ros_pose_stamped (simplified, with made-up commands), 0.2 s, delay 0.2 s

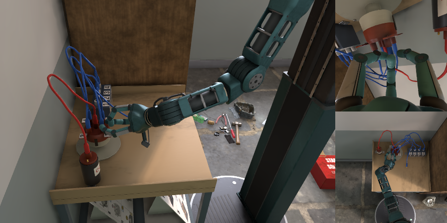R 631 -56 133, 88 -40 -25, 45 55 71, 20, tips 0 -17 147, 21 12 153, 12 -7 130. Base. Camera 659 632 705, -26 -74 -62, -96 29 5
pose: {position: {x: 0.6306, y: -0.0563, z: 0.1333}, orientation: {x: 0.461, y: 0.641, z: 0.118, w: 0.602}}
gripper: {position: 0.0199}
thumb: {thumb_x: 0.0000, thumb_y: -0.0172, thumb_z: 0.1475}
index: {index_x: 0.0209, index_y: 0.0121, index_z: 0.1525}
middle: {middle_x: 0.0117, middle_y: -0.0067, middle_z: 0.1298}
base: {forward: 0.0000, left: 0.0000, turn_left: 0.000}

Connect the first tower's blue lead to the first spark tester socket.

pose: {position: {x: 0.5952, y: -0.0540, z: 0.1416}, orientation: {x: 0.455, y: 0.679, z: 0.076, w: 0.571}}
gripper: {position: 0.0202}
thumb: {thumb_x: 0.0000, thumb_y: -0.0178, thumb_z: 0.1472}
index: {index_x: 0.0213, index_y: 0.0120, index_z: 0.1522}
middle: {middle_x: 0.0118, middle_y: -0.0070, middle_z: 0.1295}
